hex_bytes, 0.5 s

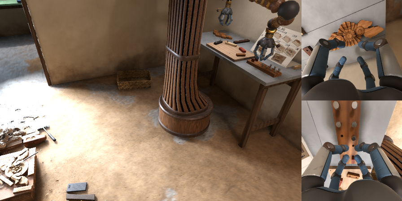R 951 717 1644, 0 100 1, -92 -1 38, 32, tips 0 -26 179, 26 0 179, 0 26 179, -26 0 179. L 875 665 2507, 0 100 0, -74 0 67, 62, tips 0 41 179, 41 0 179, 0 -41 179, -41 0 178. Base. Camera 808, 1 58 81, 100 -1 0

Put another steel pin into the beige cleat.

9836D788C800800800D5D8008008008008008008008008008008008008037FC7FD800800800AE7800800800800800800800800800800800800800800800
